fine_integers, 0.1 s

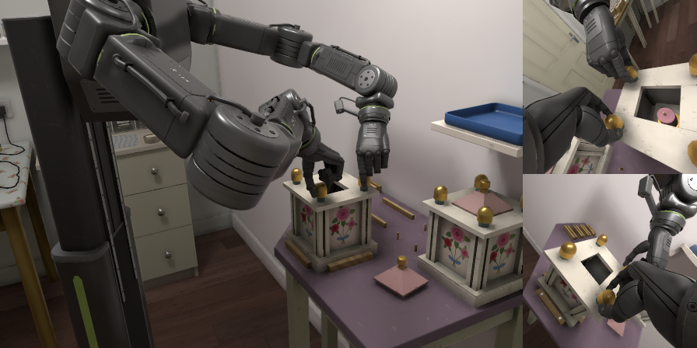R 395 -39 177, -1 -1 -100, 76 66 -1, 12, tips 11 22 104, 13 58 105, 6 36 59, -8 34 53, -18 33 48. L 490 9 176, 0 1 -100, 21 98 1, 11, tips 14 -23 104, 12 -59 105, 6 -36 57, -8 -34 51, -18 -33 47. Base. Camera 352 -877 555, -8 92 -37, 100 6 -6
39487,-3867,17689,-13030,-28541,158,1211,1104,2245,10381,1325,5811,10515,554,3621,5936,-787,3381,5265,-1792,3265,4806,48980,897,17635,3371,31205,208,1142,1405,-2338,10422,1225,-5862,10516,579,-3617,5736,-782,-3360,5146,-1765,-3290,4654,0,0,0

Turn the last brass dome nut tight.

39467,-3861,17785,-4744,-30997,137,1230,1180,2237,10371,1315,5924,10514,553,3628,5958,-789,3384,5273,-1774,3270,4775,48800,912,17709,-5060,31025,139,1278,1305,-2336,10404,1217,-5968,10516,578,-3619,5750,-786,-3365,5154,-1689,-3285,4585,10,4,-1
